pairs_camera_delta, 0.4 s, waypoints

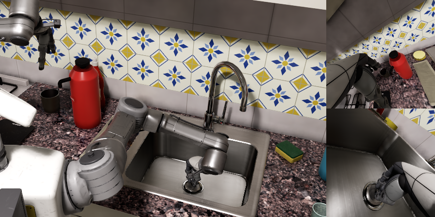R 117 287 1577, -3 79 62, -36 -59 73, 12, tips 16 34 135, 25 61 136, 7 64 136, -11 56 132. L -385 -169 1322, -3 83 55, 5 55 -83, 104, tips 9 10 133, 25 -112 135, 7 -113 135, -11 -113 131. Camera 1143, 3 -83 -55

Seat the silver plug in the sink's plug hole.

R: position x=+1 y=+4 z=+2 rotation rx=+0.0 ry=+0.1 rz=-0.1 grip=-12 thumb thumb_x=+1 thumb_y=+11 thumb_z=-2 index index_x=-1 index_y=-6 index_z=-2 middle middle_x=+0 middle_y=-4 middle_z=-1 ring ring_x=+0 ring_y=+0 ring_z=+0 | L: position x=+0 y=+0 z=+0 rotation rx=+0.0 ry=+0.0 rz=+0.0
